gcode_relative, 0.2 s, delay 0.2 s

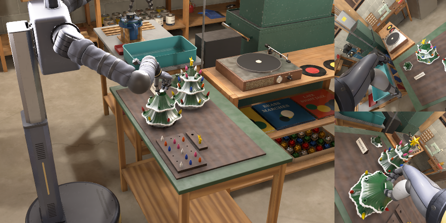R 510 -98 986, 0 0 -100, 85 53 0, 25, tips 15 27 124, 24 67 125, 7 67 126, -10 42 56, -22 42 51. L 521 241 1308, 0 0 -100, -100 0 0, 96, tips 15 12 123, 21 -106 124, 4 -106 125, -13 -107 122, -28 -104 102. Base. Camera -143 -1928 2037, 30 80 -52, 94 -35 -1

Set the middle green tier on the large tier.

T1 G91 G1 X0.3 Y-0.8 Z0.8 A0.0 B0.0 C0.0 S29.6
T1 M100 (thumb) 0.5 -14.7 3.1
T1 M100 (index) 0.8 8.7 1.5
T1 M100 (middle) 0.7 9.2 2.5
